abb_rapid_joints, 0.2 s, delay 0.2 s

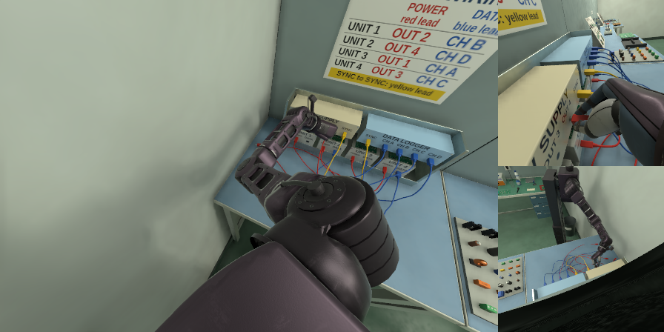R joints 43 10 78 86 -80 -59 109, 242 -656 1036, 13 -73 -67, -99 -17 0, 0, tips 6 34 104, 13 52 107, 6 37 53, -8 36 47, -19 36 43. Torso joints 816. Base. Head -45 55. Camera 97 -50 1526, 41 -40 -82, -71 -71 0
MoveAbsJ [42.6,10.4,78.2,85.7,-80.2,-58.9,109.1], vmax, fine, tool0;
g_MoveTo 0.0;
Set_thumb [6.0,33.7,103.8];
Set_index [12.6,51.9,107.3];
Set_middle [5.8,37.4,53.1];
Set_ring [-8.4,35.9,46.8];
Set_little [-18.7,35.5,42.6];
Set_torso [815.9];
Set_base [0.0,0.0,0.0];
Set_head [-44.9,55.1];

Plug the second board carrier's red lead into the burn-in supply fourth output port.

MoveAbsJ [43.1,11.8,77.5,82.1,-81.0,-58.8,111.0], vmax, fine, tool0;
g_MoveTo 0.4;
Set_thumb [16.1,62.6,88.8];
Set_index [20.6,13.9,87.3];
Set_middle [5.7,37.4,53.5];
Set_ring [-8.5,36.0,46.6];
Set_little [-18.3,35.1,43.0];
Set_base [0.1,-0.1,0.0];
Set_head [-44.8,55.0];
